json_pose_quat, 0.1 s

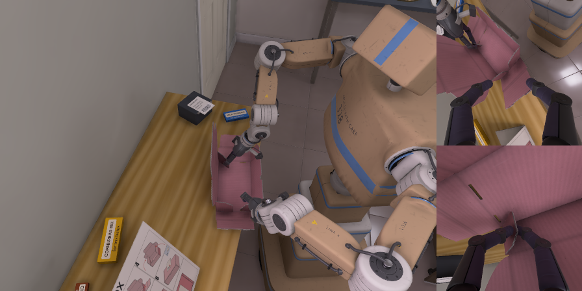R 462 -106 47, 44 -10 -89, 48 87 14, 0, tips 0 0 141, 0 11 147. L 406 182 167, 9 -54 -84, -58 65 -48, 60, tips 0 39 146, 0 -38 146. Base. Camera 545 668 1067, -4 -64 -77, -100 5 1
{"right": {"position": [0.462, -0.106, 0.047], "rotation": [0.234, 0.257, 0.938, 0.012], "gripper": 0.000, "thumb": [0.000, 0.000, 0.141], "index": [0.000, 0.011, 0.147]}, "left": {"position": [0.406, 0.182, 0.167], "rotation": [0.044, 0.308, -0.908, 0.281], "gripper": 0.060, "thumb": [0.000, 0.039, 0.146], "index": [0.000, -0.038, 0.146]}, "base": [0.000, 0.000, 0.000]}

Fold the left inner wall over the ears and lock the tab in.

{"right": {"position": [0.460, -0.105, 0.042], "rotation": [0.225, 0.258, 0.940, 0.012], "thumb": [0.000, 0.022, 0.127], "index": [0.000, -0.034, 0.114]}, "left": {"position": [0.399, 0.213, 0.146], "rotation": [0.119, 0.445, -0.821, 0.337], "thumb": [0.000, 0.038, 0.146]}}
